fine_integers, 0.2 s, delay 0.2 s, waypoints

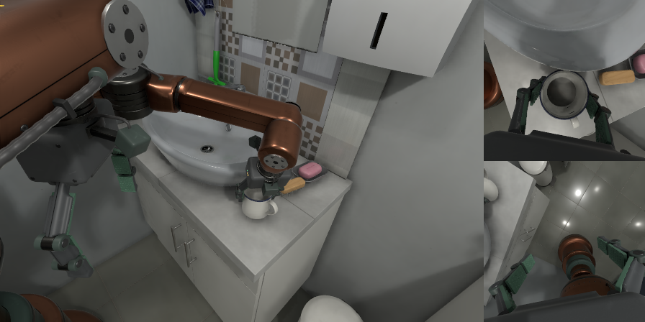R 509 32 251, 0 0 -100, 0 -100 0, 138. L 754 308 58, -8 41 -91, 98 18 0, 84. Camera 694 -197 553, 2 80 -60, 100 2 5
50928,3167,25148,-31414,-20,18,13800,75382,30786,5815,-17849,-21348,-3863,8357

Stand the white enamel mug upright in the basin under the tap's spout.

50896,3106,25179,-31402,-17,12,13800,76938,27778,14808,-20069,-19557,-4484,6571
